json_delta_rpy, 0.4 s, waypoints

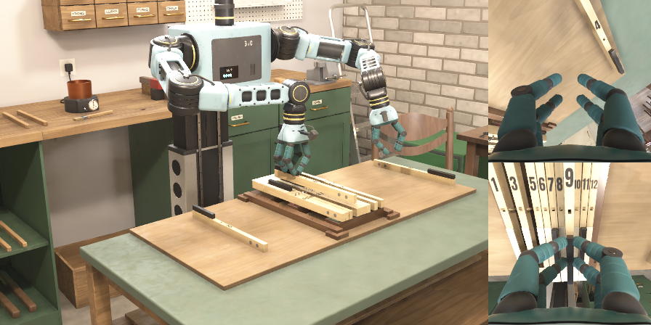R 438 -58 120, 1 -5 -100, 0 -100 5, 4, tips 18 -10 130, 19 11 130, -19 11 130, -19 -9 131. L 493 308 125, 28 11 -95, 62 74 27, 21, tips 19 19 131, 19 -19 131, -19 -19 131, -19 19 131. Base. Camera 1696 -1213 652, -76 59 -29, 62 78 -2

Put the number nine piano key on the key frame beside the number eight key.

{"right": {"position": {"x": 0.2, "y": 0.0, "z": -1.7}, "rotation": {"roll": 0.2, "pitch": -0.3, "yaw": 0.0}, "grip": 0.00, "thumb": {"thumb_x": 0.0, "thumb_y": 23.3, "thumb_z": -13.8}, "index": {"index_x": 0.0, "index_y": -35.4, "index_z": -25.0}, "middle": {"middle_x": 0.0, "middle_y": -36.5, "middle_z": -25.4}, "ring": {"ring_x": 0.0, "ring_y": 36.5, "ring_z": -26.3}}, "left": {"position": {"x": 13.2, "y": 84.1, "z": -12.9}, "rotation": {"roll": -11.8, "pitch": -5.0, "yaw": 33.3}, "index": {"index_x": 0.0, "index_y": -0.1, "index_z": -0.1}, "middle": {"middle_x": 0.0, "middle_y": 0.2, "middle_z": -0.1}, "ring": {"ring_x": 0.0, "ring_y": 0.1, "ring_z": -0.1}}, "base": {"forward": 0.4, "left": -0.8, "turn_left": 0.0}}
